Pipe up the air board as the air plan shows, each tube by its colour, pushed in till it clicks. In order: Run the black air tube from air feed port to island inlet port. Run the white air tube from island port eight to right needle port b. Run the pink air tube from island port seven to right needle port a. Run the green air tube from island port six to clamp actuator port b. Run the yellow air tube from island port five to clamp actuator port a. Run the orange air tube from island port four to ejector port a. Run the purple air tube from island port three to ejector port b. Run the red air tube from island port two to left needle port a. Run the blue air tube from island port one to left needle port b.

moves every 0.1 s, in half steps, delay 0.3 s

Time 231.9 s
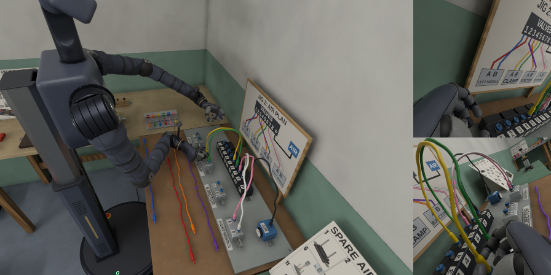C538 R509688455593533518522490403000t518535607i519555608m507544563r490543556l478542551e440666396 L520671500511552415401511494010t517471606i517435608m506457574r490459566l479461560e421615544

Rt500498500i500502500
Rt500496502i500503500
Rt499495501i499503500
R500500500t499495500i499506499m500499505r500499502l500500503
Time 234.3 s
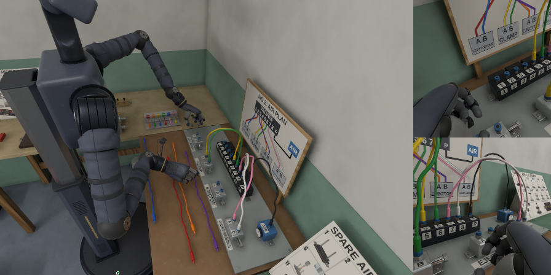C538 R491689419561574528573461443011t518529606i518565608m507544574r490540566l479539560e431659343 L491676494511592462401507487010t517471606i517435608m506457574r490459566l479461560e419581552

R501506449473476515500 L472516490524496504500e518508488
R501506449473476515500 L471518492526496505500e515522490
R501506449475476516500 L471518492526496505500e515526490
R502506447475478516500 L471520492524496502500e518530486
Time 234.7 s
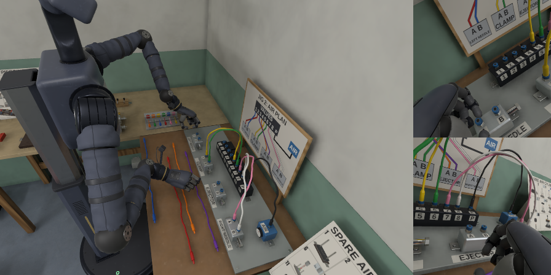C538 R491691408548585522585461465011t518529606i518565608m507544574r490540566l479539560e437648328 L484680493509598480401506485010t517471606i517435608m506457574r490459566l479461560e423580549

R504506447475478514500 L473520491524496502500e518534486
R503508449475476514500 L475522491524494504500e517546484
R501508449475476516500 L475522493524494504500e515548483
R501506449473476515500 L473522493526496503500e515550481
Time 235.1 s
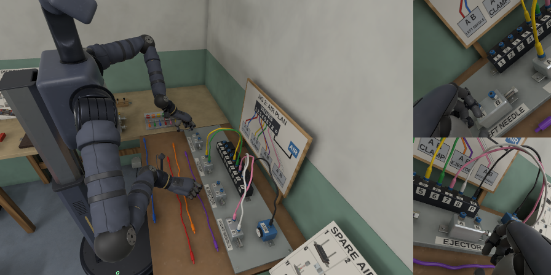C538 R491693396535593512594467487011t518529606i518565608m507544574r490540566l479539560e445634317 L478684492506600499402506483010t517471606i517435608m506457574r490459566l479461560e426585547

R501506449473476515500 L473524491526496503500e516554478
R501508449475478516500 L473524491524496504500e513556476
R503506445477478515500 L473524493522496504500e506558479
R502508440478480513500 L473528493520496503500e499562481
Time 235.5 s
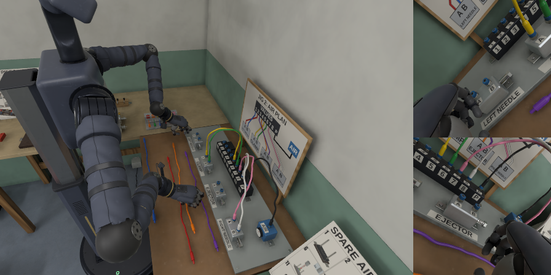C538 R491695384523597498597477511011t518529606i518565608m507544574r490540566l479539560e453618311 L472689491503598517402506481010t517471606i517435608m506457574r490459566l479461560e430595543

R502508440483486510500 L471528492514498502500e491558487
R501508444490492506500 L473524493508498500500e483552493
R499506465 L482516497e486532498
hold
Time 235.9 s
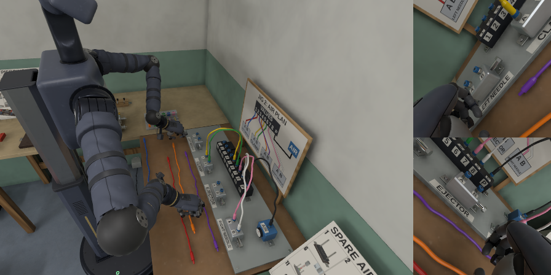C538 R491697371515598485595490528011t518529606i518565608m507544574r490540566l479539560e458603308 L466694490499595532402507479010t517471606i517435608m506457574r490459566l479461560e431607539

hold
hold
hold
hold
R499498502
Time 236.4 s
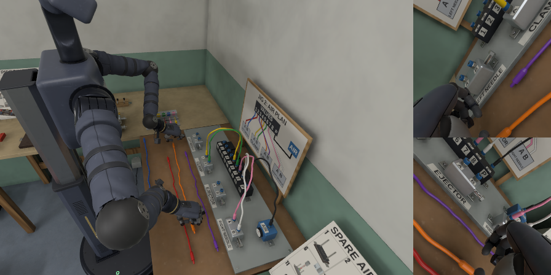C538 R491698365513598482595493531011t518529606i518565608m507544574r490540566l479539560e460596308 L463697489499594534403507478010t517471606i517435608m506457574r490459566l479461560e429614538

hold
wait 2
R501510498507500506500 L496510499
R502518499515500512500 L492520498501498502500
R503522497521498516500 L492524498
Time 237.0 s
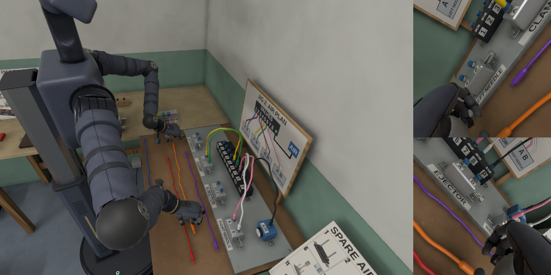C538 R491697366513598482595493531011t518529606i518565608m507544574r490540566l479539560e460596308 L463697489499594534403507478010t517471606i517435608m506457574r490459566l479461560e429614538

R501522496521498514500 L494524498499498502500
R501526496516500510500 L492528498
R501530498510500509500 L492532498499500502500
R500528500 L497530497
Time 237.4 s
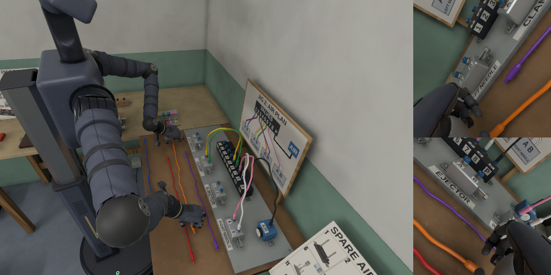C538 R492701366505600494595498531011t518529606i518565608m507544574r490540566l479539560e461594308 L462701489498594535403506477010t517471606i517435608m506457574r490459566l479461560e428617537

R500524500 L498526499
R500514500 L500516500
hold
R500500500
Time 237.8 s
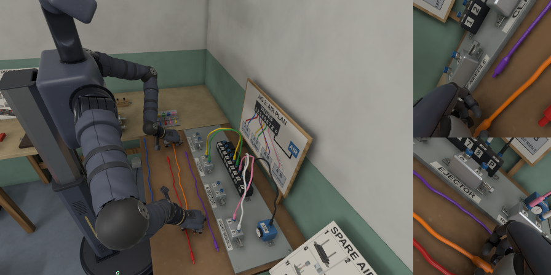C538 R491707365499600500595501531011t518529606i518565608m507544574r490540566l479539560e460596308 L461707488496594535403505477010t517471606i517435608m506457574r490459566l479461560e427621535

Rt499504500i500496500 Lt500496501i500504500
Rt499505500i500495500 Li500505500
Rt500505500i501495500 Li501505500
Ri501495500 Lt501498500i501505500
Ri500495500 Li501505500
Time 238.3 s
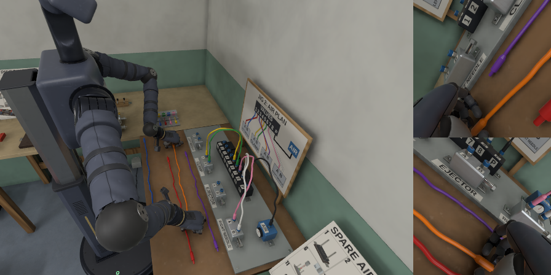C538 R491708365500600500595501531010t518529606i518564608m507544574r490540566l479539560e459598308 L461708488497594534403505477009t517470606i517435608m506457574r490459566l479461560e427622535

Rt500502500i500495500 Lt500498500i500505500
Rt500501500i500499500 Lt500501500i500501500
Rt500502498i501497498l500500499 Lt500499498i500502498m500500499l500500499
Rt500505497i501494497m500500497r500500497l500500497 Lt501496497i501504497m500500497r500500497l500500498
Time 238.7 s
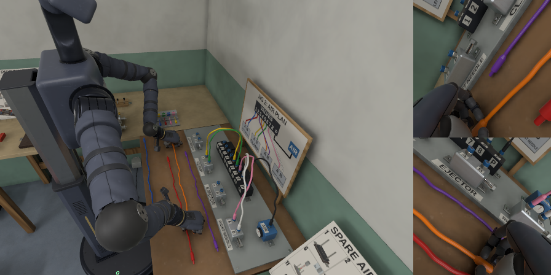C538 R491708365500600500595500531003t518533607i519558608m507544574r490540566l479539560e459598308 L461708488497594534403505477003t517467607i519441608m506457574r490459566l479461560e427622535

Rt500507496i501493496 Lt501495497i501505497l501500497
Rm500500497r500500497l501500497 Lt500498499i500503499m500500497r500500497
Rt501506497m500500497r500500497l501501497 Lt500499500m500500497r500500497l501500497
Rm500500497 Lm500500497
